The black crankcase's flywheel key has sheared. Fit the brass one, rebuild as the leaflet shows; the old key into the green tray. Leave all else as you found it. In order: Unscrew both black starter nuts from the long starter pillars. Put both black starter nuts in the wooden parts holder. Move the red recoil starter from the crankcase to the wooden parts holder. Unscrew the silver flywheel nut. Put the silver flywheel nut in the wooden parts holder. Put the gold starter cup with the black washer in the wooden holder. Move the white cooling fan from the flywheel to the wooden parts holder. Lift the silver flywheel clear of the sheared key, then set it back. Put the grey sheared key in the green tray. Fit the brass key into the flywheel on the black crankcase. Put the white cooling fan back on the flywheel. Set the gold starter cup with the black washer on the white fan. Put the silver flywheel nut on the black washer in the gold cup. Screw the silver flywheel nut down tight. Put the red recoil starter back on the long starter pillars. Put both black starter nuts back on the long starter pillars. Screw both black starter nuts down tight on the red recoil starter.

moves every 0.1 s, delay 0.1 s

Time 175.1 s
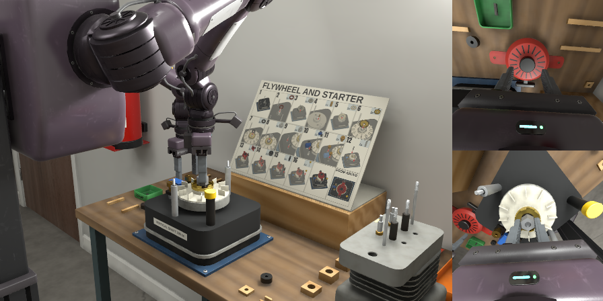C518 R486609527500600500503500400025e513490476 L470632591500600500571500570056e409521575

hold
hold
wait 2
R499499499500524500500
R499499499500548500500
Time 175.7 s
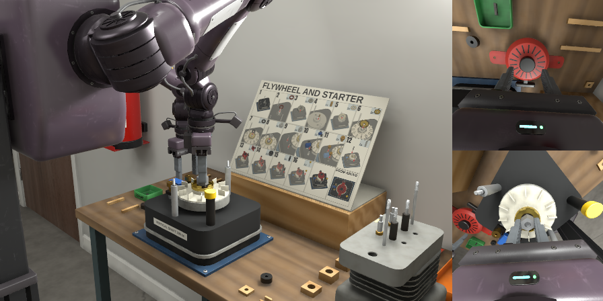C518 R486609527500600499488499401025e514491476 L470632591500600500571500570056e409521575

R499499499501557500500
R499499499501558500500
R499499499500557500500
R499499499500557500500e509517497
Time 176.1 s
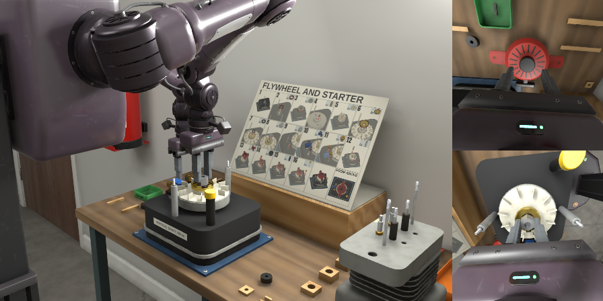C518 R486609526500600499417500445025e519499473 L470632591500600500571500570056e409521575

R499499499501557500500
R499499499500558500500
R499499499500557500500
R499499499500557500500e504514498
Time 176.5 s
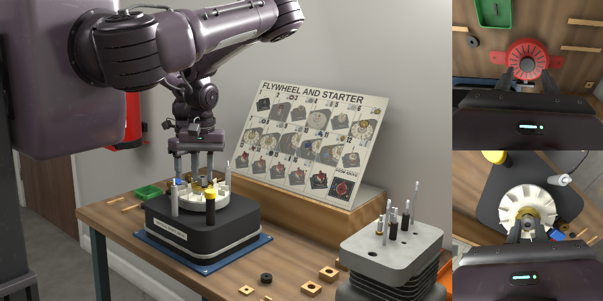C518 R486609526500600500404500528025e523507472 L470632591500600500571500570056e409521575

R500499499500557500500
R500499499500557500500
R500499499500557500500e501506500
R500499499500557500500
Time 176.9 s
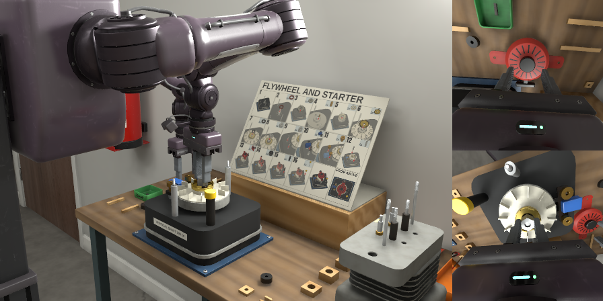C518 R486609527499600500460500592025e525511470 L470631591500600500571500570056e408521575

R500499499500557500500e499499501
R500499499500557500500
R500499499500557500500e499499501
R500499499500557500500e498498502
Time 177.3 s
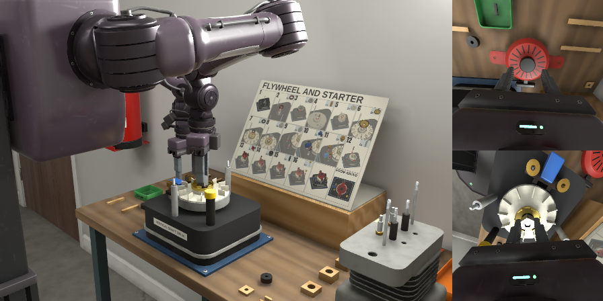C518 R486609527500600500545500589025e525512470 L470632591500600500571500570056e409521575

R500499499500557500500e498498502
R500499499500557500500e500504501
R500499498500557500500e499502502
R500499498500557500500e499500501
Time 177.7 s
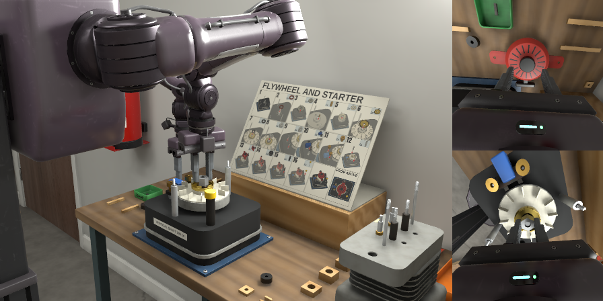C518 R486609527500600500597500523025e525512471 L470631591500600500571500570056e409521575

R500499498500557500500
R499499498500553500517
R499499498500533500500
R499499498500512500500
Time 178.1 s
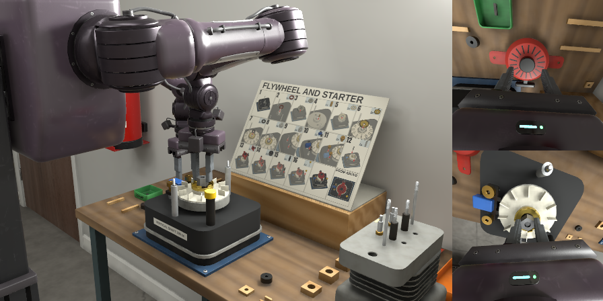C518 R486609527500600500589500454025e525516470 L470632591500600500571500570056e408521575

hold
hold
hold
R501500499500496500500e498496502
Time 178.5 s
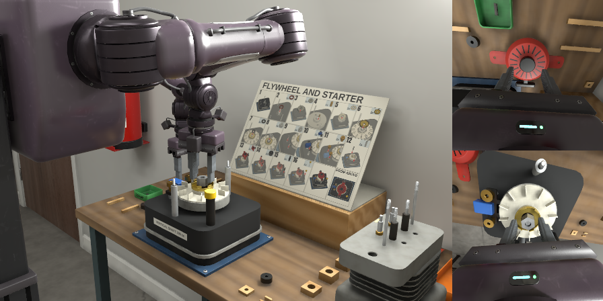C518 R486609527501600500588500452042e525516470 L470632591500600500571500570056e408521575

R501500499500475500500e497491503
R499499499500454500500
R499499499500445500500
R499499498500443500500e496486503
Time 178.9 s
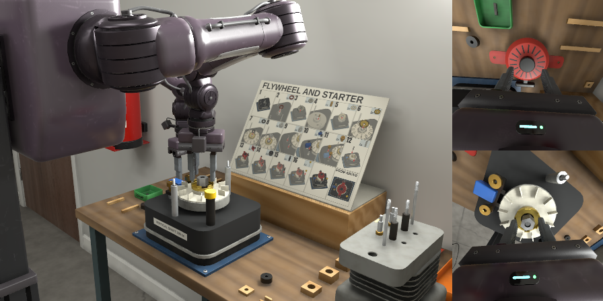C518 R486609527500600500600500508042e524511471 L470632591500600500571500570056e409521575

R500499498500443500500
R500499499500443500500e494484504
R500500499500443500500
R500500499500443500500e492485505
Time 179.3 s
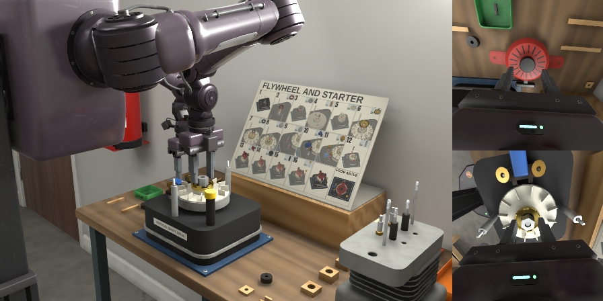C518 R486609527500600500557500582042e522504472 L470632591500600500571500570056e409521575

R500499498500443500500
R500499498500443500500e491484504
R500499499500444500500
R500499499500444500500e489484505
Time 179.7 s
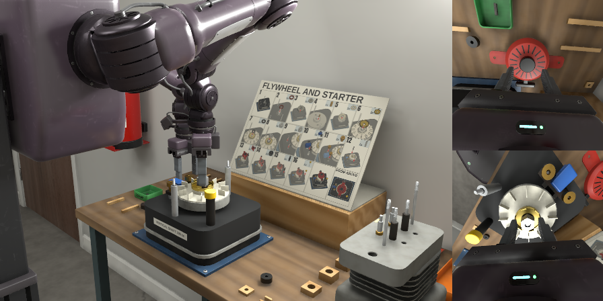C518 R486610527500600500475500597042e518497474 L470632591500600500571500570056e409521575

R499499499500443501500
R499499499500443501500
R500500498501443500500e493493503
R500500498501443500500e498498501
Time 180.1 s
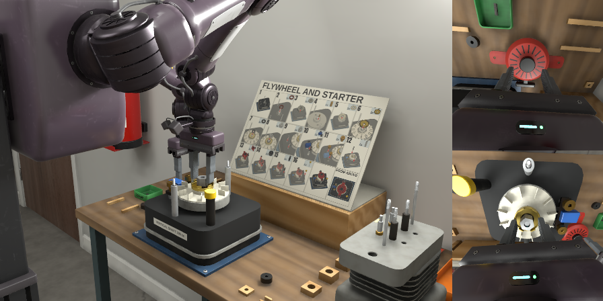C518 R486610527500600500409500543042e513491476 L470632591500600500571500570056e409521575

R500499498500443500500e498500502
R500499499500443500500e500501501
R500499499500443500500e502504500
R500500498500443500500e500502501
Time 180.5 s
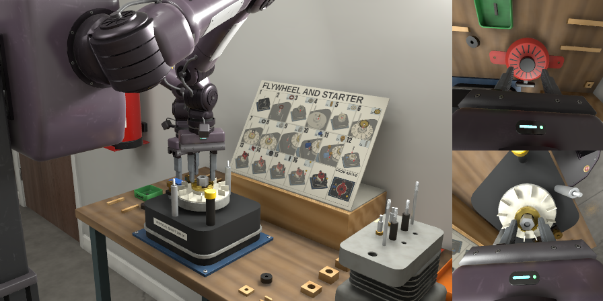C518 R486609527500600500409500458042e513491476 L470632591500600500571500570056e409521575

R500500498500443500500e499500501
R500499498500443500500e499500501
R500499499500443500500e499499501
R500499499500447500474e500502501
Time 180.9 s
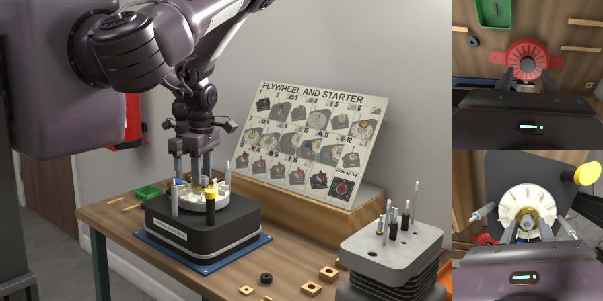C518 R486610527500600500474500403042e513490476 L470632591500600500571500570056e409521575

R500500499500467500500
hold
hold
hold
